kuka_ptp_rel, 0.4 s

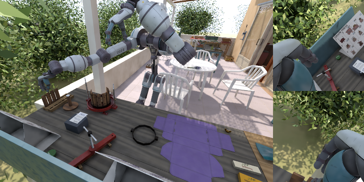R joints 82 9 -18 23 -17 -69 75, 1023 -401 186, 16 -2 -99, 38 -92 8, 22, tips 21 37 153, 29 79 154, 5 79 155. L joints 101 42 -48 103 65 -108 47, 693 202 634, 0 0 -100, -100 0 0, 119, tips 21 14 152, 30 -130 154, 6 -130 154. Torso joints 542. Base. Camera 1220 819 743, -66 -57 -49, -67 75 4

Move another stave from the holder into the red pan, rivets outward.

R: PTP_REL {A1 3.25, A2 -1.68, A3 -1.44, A4 -11.27, A5 -0.66, A6 7.19, A7 3.47}
R: GRIP(13.5)
R: SET_thumb({thumb_x -0.1, thumb_y 4.3, thumb_z 0.2})
R: SET_index({index_x 0.0, index_y -3.8, index_z 0.0})
R: SET_middle({middle_x 0.0, middle_y -6.0, middle_z -1.0})
L: PTP_REL {A1 0.19, A2 -0.09, A3 0.02, A4 -0.03, A5 -0.01, A6 -0.10, A7 0.02}
